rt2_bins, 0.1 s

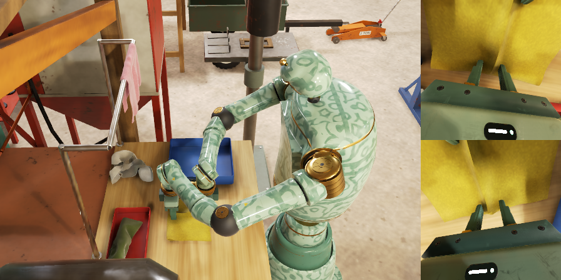R 413 97 15, 0 0 -100, 0 -100 0, 36. L 531 99 14, -1 0 -100, 0 100 0, 35. Base. Camera 403 1072 1235, 0 -75 -66, -100 1 0

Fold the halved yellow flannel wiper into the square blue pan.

0 128 128 128 128 128 128 183 128 128 128 128 128 128 182 128 128 128
